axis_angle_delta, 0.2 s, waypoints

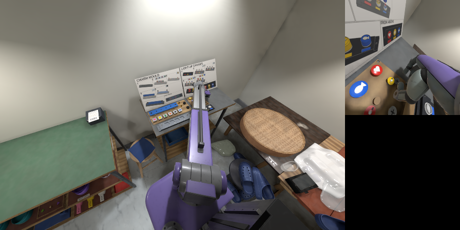R 602 -595 29, 0 -3 -100, -5 -100 3, 11, tips 17 26 104, 18 69 106, 6 36 87, -8 31 78, -18 32 71. Base. Head -31 50. Camera 21 129 814, 54 -33 -77, -52 -85 0

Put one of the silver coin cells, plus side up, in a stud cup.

position: 0.1 0.0 -1.2; gripper: 1.2; thumb: 0.0 0.0 0.0; index: 0.0 -0.1 0.0; middle: 0.0 0.0 0.0; ring: 0.0 0.0 0.0; little: 0.1 0.0 0.0
head: 0.0 -0.1
